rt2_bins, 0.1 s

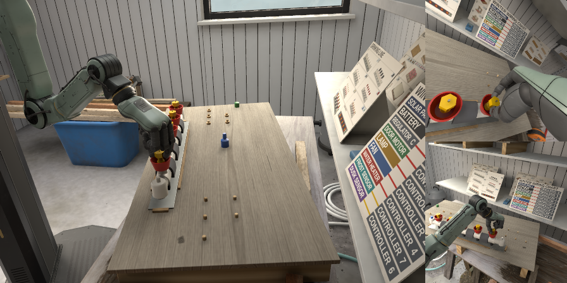R 418 -284 850, 1 0 -100, 71 -70 1, 9, tips 14 36 149, 26 75 150, 8 54 83, -14 50 75. Base. Camera 396 -1098 1264, 19 88 -44, 97 -24 -7

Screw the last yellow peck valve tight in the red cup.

0 128 128 128 128 128 128 255 128 128 128 128 128 128 128 128 128 128 128 128 128 128 128
